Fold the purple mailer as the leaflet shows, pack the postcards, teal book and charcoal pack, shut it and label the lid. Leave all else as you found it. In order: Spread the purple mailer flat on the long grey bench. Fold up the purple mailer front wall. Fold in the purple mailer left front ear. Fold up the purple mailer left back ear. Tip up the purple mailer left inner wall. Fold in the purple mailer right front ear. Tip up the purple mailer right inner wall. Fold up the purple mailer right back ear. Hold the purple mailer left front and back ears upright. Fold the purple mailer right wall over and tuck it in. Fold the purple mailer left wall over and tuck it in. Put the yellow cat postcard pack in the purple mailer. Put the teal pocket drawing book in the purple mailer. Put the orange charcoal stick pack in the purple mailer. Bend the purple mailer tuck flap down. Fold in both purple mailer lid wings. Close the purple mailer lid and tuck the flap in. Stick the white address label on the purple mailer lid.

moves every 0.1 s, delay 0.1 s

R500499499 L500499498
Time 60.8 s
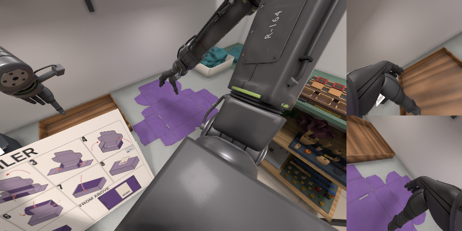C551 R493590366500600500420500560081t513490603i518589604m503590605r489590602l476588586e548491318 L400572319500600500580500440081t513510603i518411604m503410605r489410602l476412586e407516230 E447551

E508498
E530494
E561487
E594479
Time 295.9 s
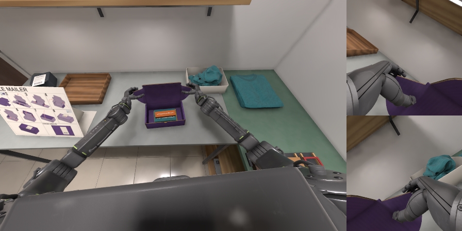C558 R517625379415526546547500588050t512508605i518571606m503571605r489571602l477573592e585612276 L449625371572526565567500426050t512492604i517429605m503429605r490429602l477427592e402608258 E494557

R498499495500503500500t500511500i500489500m500488500r500488500l500489500 L504500496500498500500t500488500i500512500m500512500r500512500l500512500
R496499493500504500500t500511500i500488500m500488500r500488500l500490500 L506500494500496500500t500489500i500512500m500512500r500512500l500512500
R496499493500504500500t500511500i500487500m500488500r500488500l500490499 L506499494500496500500t500489500i500512500m500512500r500512500l500512500
R495499492500504500500t500501500i500494500m500496500r500494500 L507499494500495500500t500490500i500510500m500506500r500506500l500505500
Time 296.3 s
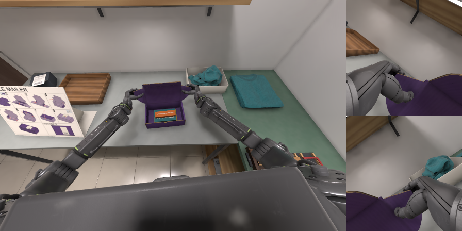C558 R516626378416526548550500587028t512518605i518559606m503558605r489559602l477562592e588609278 L450626370570526566569500427026t513481605i517442605m503442605r490441602l476441592e402609257 E494557

R495499493500504500500t501504498i500498498m500501499 L507499494500495500500t500494500i500505500m500506500r500506500l501505500
R495500493500505500500t501509497i500495498m500497499r500498500l500496500 L507500494500495500500t501497499i500501499m500501499r500506500l501501500
R494500492500505501500t501511497i500494498r500496500l500500501 L508500494500496500500t502487495i500506497m500504498l501502500
R494500492500505501500t500509498r500494500 L508499494500496500500t503477490i500511495m501505497l500502500
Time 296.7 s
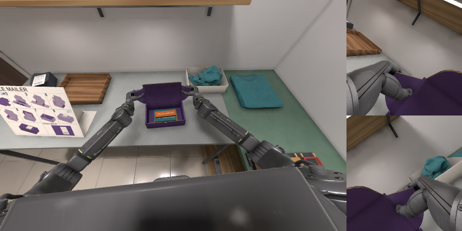C558 R515626376419526552554500584016t513525603i518552604m503554605r489553602l477556591e586611276 L452626368567526570572500431013t513474604i517449605m503448605r490450603l477444592e405612256 E494557

R494500492500505501500t501508499i500497500m500498500l500499500 L508499494500495500500t502478490i500512496m501506498l500503499
R494500495500510500500i500497500m500498500l501497499 L507499496500490500500t502482491m500504498l500504499
R494500497500515500500t500506498i499496499m500498499r500498500 L506500498500484500500t502484493i499509497m500505499r501506498l500505499
R494500499500520500500t500507498i499494498m500497499r500498500l500497500 L505500500500479500500t502486494i499510496
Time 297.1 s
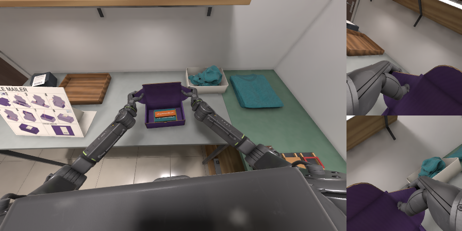C558 R514626374423526558560500580006t513531603i518548604m503551604r489548602l477555592e583614274 L454625367562526574577500436000t513464601i518454603m504452603r489451603l477447591e408614255 E494557

R495500499500523500500t501508497i499494498m500497499r500498500e458520491 L505500500500477500500t502488496i499510497m500506499
R495500499500525500500t502508498i500494499l500500501e455518492 L506500500500476499500t501490497i499508498r500504498l501503500
R496500498500525500500t502509497i500495499m500498500r500498499l500499500 L506500499500475499500t501493498i499505499m500504499
R495500497500525501500t502511496i500494498m500498500r501496498 L507500498501475499500t500497499i500503499m500502499r500502499l500500501
